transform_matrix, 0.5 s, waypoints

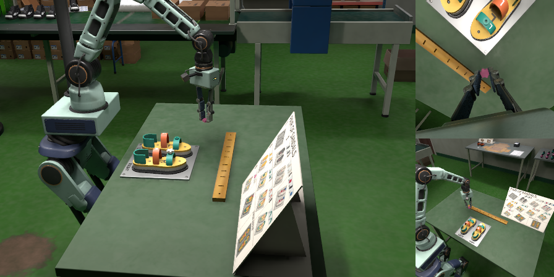R 495 -36 945, 1 0 -100, -84 54 0, 23. Base. Camera 719 -1611 1616, -12 89 -43, 99 13 -3
matrix: -0.540 -0.842 0.006 0.495 -0.842 0.540 0.002 -0.036 -0.005 -0.004 -1.000 0.945; gripper: 0.023
base: 0.000 0.000 0.000

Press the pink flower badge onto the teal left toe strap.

matrix: -0.042 -0.999 0.001 0.434 -0.999 0.042 0.000 -0.088 0.000 -0.001 -1.000 0.945; gripper: 0.013
